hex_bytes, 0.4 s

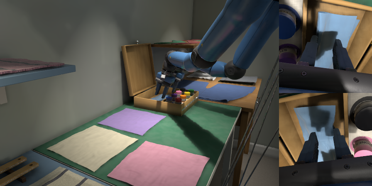R 192 349 1313, -26 95 16, 82 30 -49, 33. L 117 349 1190, -25 95 16, -82 -30 49, 34. Base. Camera 426, 0 27 96, 100 1 0

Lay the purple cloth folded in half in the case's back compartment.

72B7666CE8248047FF8738DE8916CE7D380780588C800800800
